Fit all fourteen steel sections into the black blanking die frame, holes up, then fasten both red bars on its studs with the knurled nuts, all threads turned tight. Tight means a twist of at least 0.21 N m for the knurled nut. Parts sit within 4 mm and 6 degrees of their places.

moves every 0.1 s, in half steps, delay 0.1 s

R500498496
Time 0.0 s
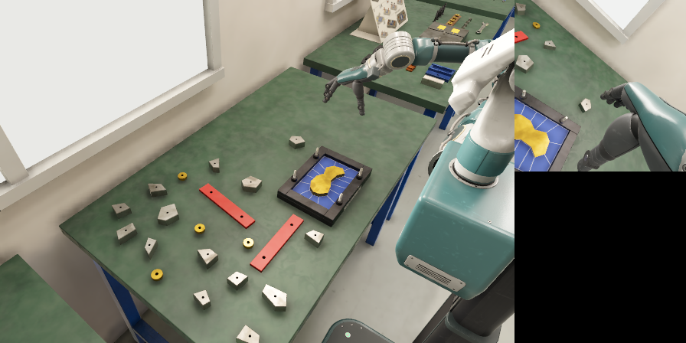C543 R569647480500600500419500558096t515488623i521606624m504606625r487607622l472604602e672602463

B498503498
B494511493
B488522485
B483534478
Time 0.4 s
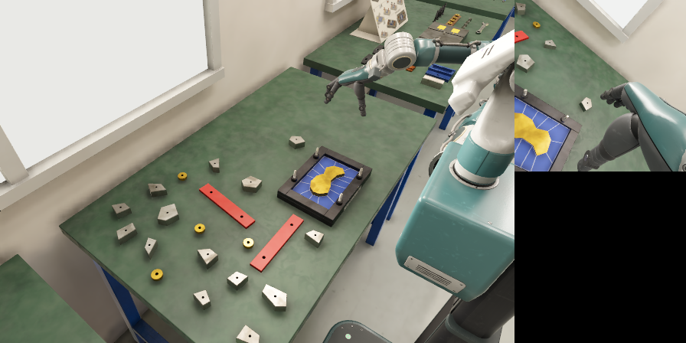C543 R571647478499600499419500559096t515488623i521606624m504606625r487607622l472604602e673602460

R497496490 B478543471
B474551467
B471557463
B470560461
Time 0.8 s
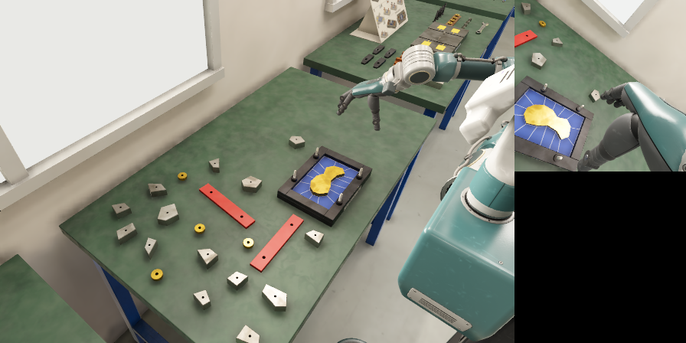C543 R578647460500600500425500566096t515488623i521606624m504606625r487607622l472604602e678602437

B469561460
B470559461
B472556463
B475550466
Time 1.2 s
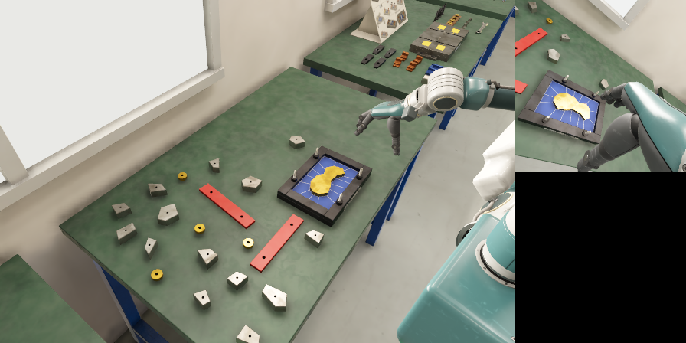C543 R585647435499600500433500574096t515488623i521606624m504606625r487607622l472604602e682602401

B479542472
B483533478
B488522485
B494511492
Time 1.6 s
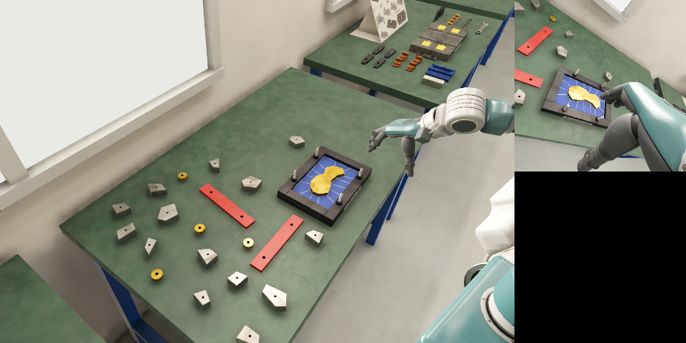C543 R588647418499600500439500579096t515488623i521606624m504606625r487607622l472604602e682602374

hold
hold
hold
hold
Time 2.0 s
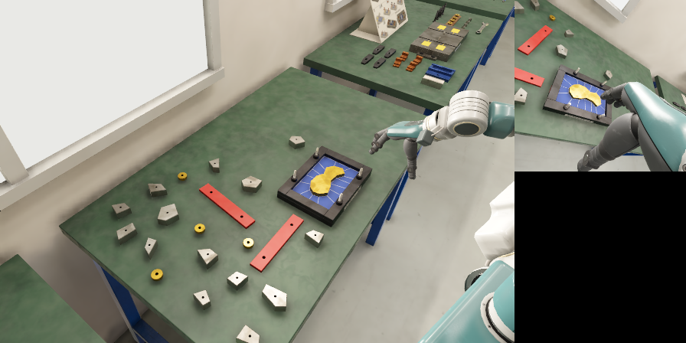C543 R588647418499600500439500580096t515488623i521606624m504606625r487607622l472604602e682602370

hold
hold
hold
hold
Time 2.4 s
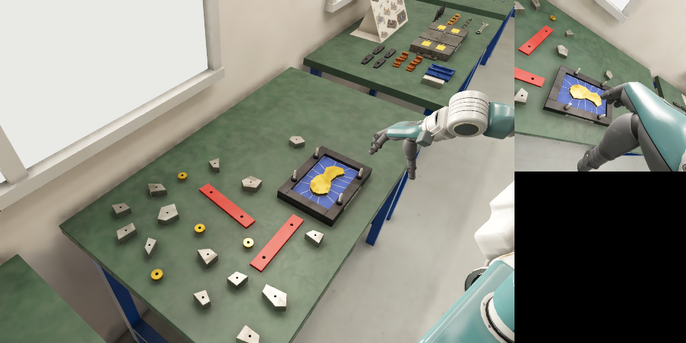C543 R588647417499600500439500579096t515488623i521606624m504606625r487607622l472604602e682602370

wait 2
Ri499500500m500490500r500497501
Ri497500500m500466493r500476499l501488505
Ri495500500m501446471r501442481l505457504
Ri495500500m502453457r502442455l507438480
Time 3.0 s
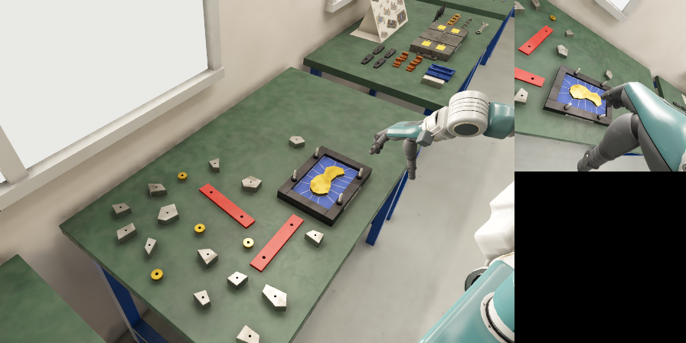C543 R588647417499600500439500579095t515488623i520606624m504591624r487598623l472601604e682602370

Rm501476463r503465451l505452456
Rl502481459
Rm501498493l500499478
Rm501499495l500501493
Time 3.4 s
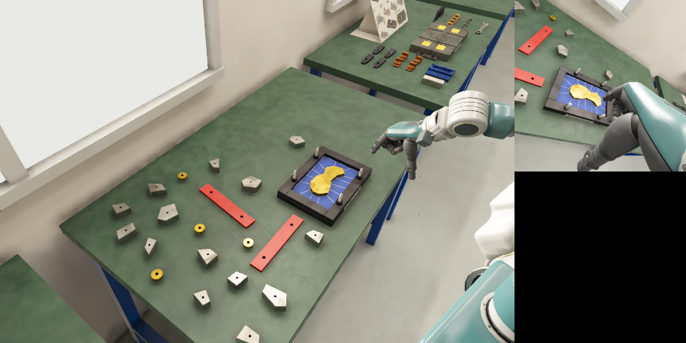C543 R588647417499600500439500580072t515488623i515605624m506544579r490540572l478537568e682602370

Rr500501496l501501496
Rm500500498
Rr500500498
Rr500500499
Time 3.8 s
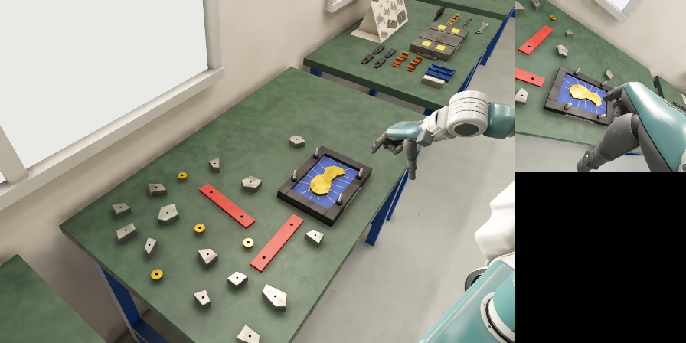C543 R588647417499600500439500579072t515488623i515605624m506543574r490540567l479539559e682602370

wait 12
Re504514502
Re503528508
Re503534510
R496500496500496500500t500505502i500490502e499530510
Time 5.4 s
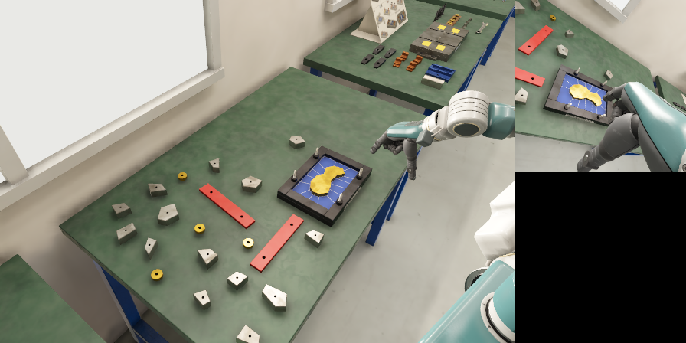C543 R588647417499600500439500579072t515488623i515605624m506543574r490540566l479539559e682605371

R489498491500490500500t500510502
R481498485500478500500t500508501i500492501
R473498478500462500500t500505500i500495500
R462500470500448500500t500503500
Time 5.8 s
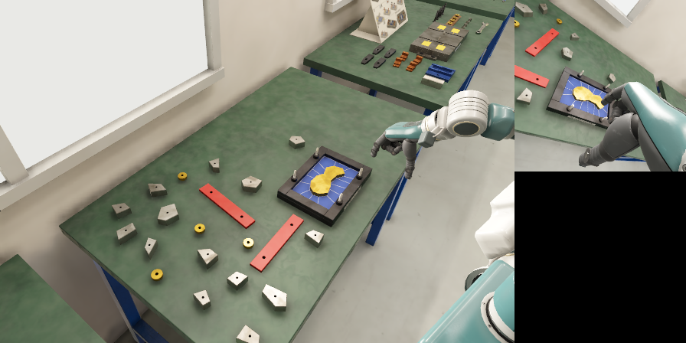C543 R587647416499600500433500575058t515496625i515595626m506543574r490540566l479539559e681611373

R454498465500438500500t500504500
R449500461500434500500t500507501i500494501m500500499r500500499
R449498461500432500500t499500500i500501500m500501500r500500499
R449498461500430500500t500503500i500496500m500500499
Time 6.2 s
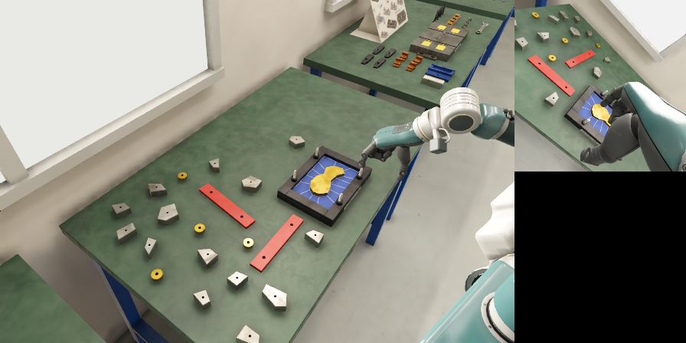C543 R578647409500600500409500541051t515501625i515591626m506543574r490540566l479539559e676626382

R449498461500430500500t500510500i500490500m500500498r500501498l500500498
R449500459500430500500t501518500i501481500m500500497r500500497
R451500459500430500500t500496499i500506499m500500501r500500501l500500501
R451498459500430500500i500513499
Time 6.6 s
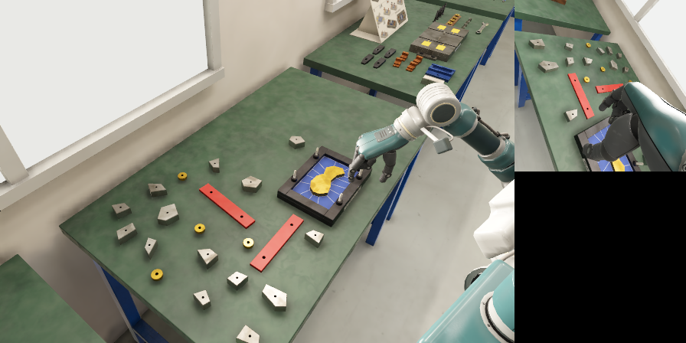C543 R568647402500600500400500492035t515512625i515579626m506544572r490540564l479539558e658643394

R453498461500432500500
R451500461500432500500
R451500459500430500500e412506528
R451498459500430500500e424482527
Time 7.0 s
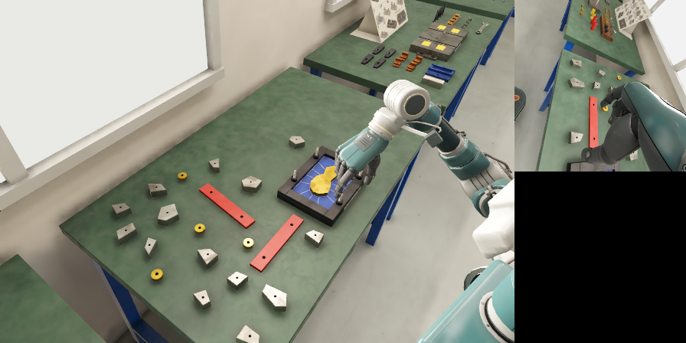C543 R558647394500600500416500446051t515502624i515592625m506544574r490540566l479539559e639649401

R453498461500432500500e438460526
R453502461500432500500e433464520
R453508461500432500500e429466517
R451520459500430500500e429466513
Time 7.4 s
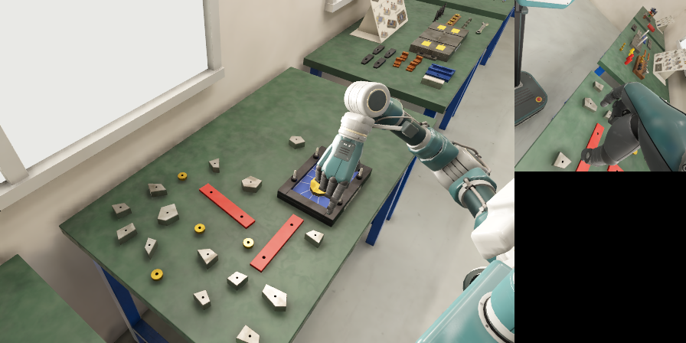C543 R549647387500600500453500412051t515501624i515592625m506544574r490540566l479539559e623644407

R453532459500432500500e430464508
R453546459500432502500e432464504
R453560461500432502500e430466500
R453574461500430502500e424474495
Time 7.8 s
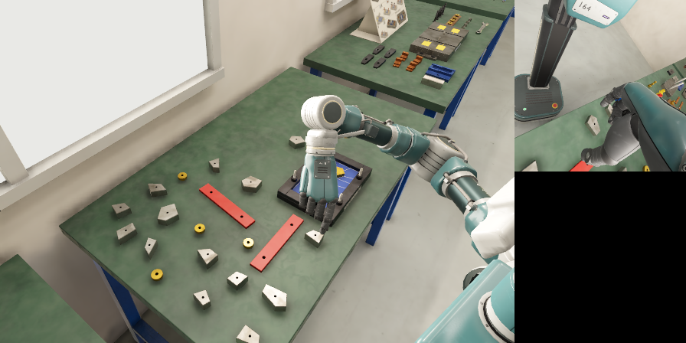C543 R539654379500600500501500400051t515501624i515592625m506544574r490540566l479539559e608636408

R453586461500430500500e417476489
R453596459500432500500e415480483
R453598461500432502500e410492476
R453592461500430502500e402496466
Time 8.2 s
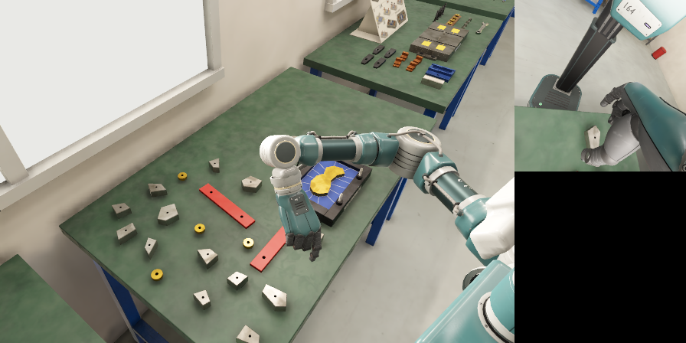C543 R529671371500600500548500412051t515501624i515592625m506544574r490540566l479539559e591631406

R453582461500430502500e403490460
R456568463500434502500e405498454
R460552464500440500500e419504453
R468538470500450500500e433496458
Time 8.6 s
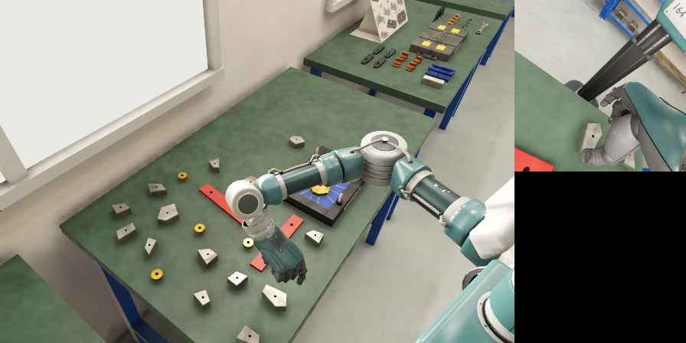C543 R519689364500600500584500446051t515501624i515592625m506544574r490540566l479539559e571630398

R477524479500466502500e456488471
R487512489500482502500e477492483
R496504496e490498493
R500502498500498500500
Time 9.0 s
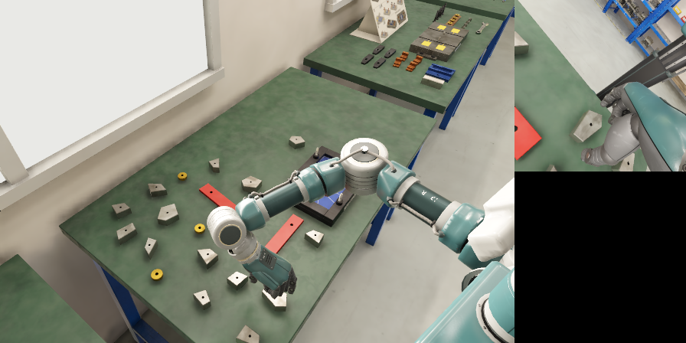C543 R514695359500600499595500470051t515501624i515592625m506544574r490540566l479539559e561629392

hold
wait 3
R500498496
hold
hold
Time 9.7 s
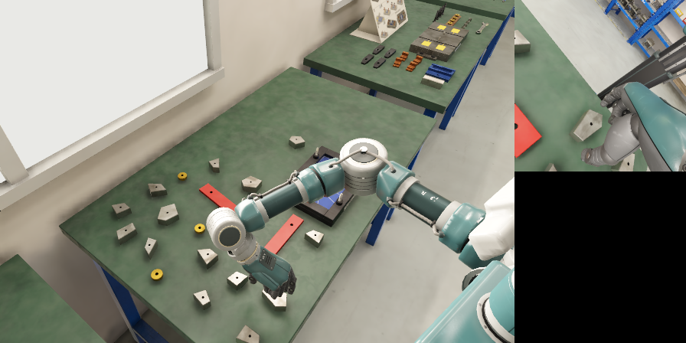C543 R514695359500600499596500471051t515501624i515592625m506544574r490540566l479539559e561629392

hold
R508502501
R514508503
R512524501
R506536498
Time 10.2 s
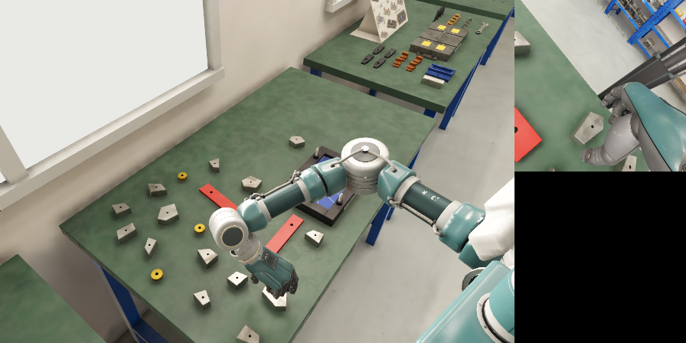C543 R516696360500600499596500471051t515501624i515592625m506544574r490540566l479539559e562629393

R500536498
R500528498
R500518496
R500510496
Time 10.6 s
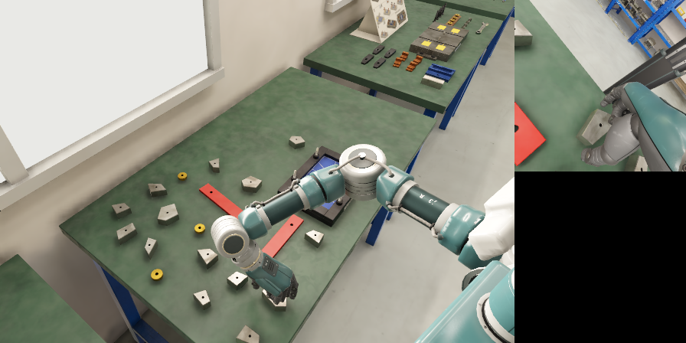C543 R516703360500600499596500470051t515501624i515592625m506544574r490540566l479539559e562633392

R500504498
hold
hold
Rt500505500i500496500
Rt500507500i500493500
